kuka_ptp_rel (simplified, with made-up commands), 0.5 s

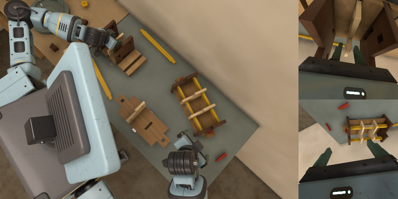R joints 100 63 -49 129 78 -104 58, 448 -299 302, 49 -1 -87, -1 100 -2, 110. L joints 115 72 -107 126 -128 67 -107, 490 356 113, 53 10 -84, -17 99 1, 35. Torso joints 452. Base. Camera 289 -210 1137, 14 19 -97, 81 -59 0

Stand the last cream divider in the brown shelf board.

L: PTP_REL {A1 -1.04, A2 -0.75, A3 -0.30, A4 -1.39, A5 -0.89, A6 -1.14, A7 0.19}
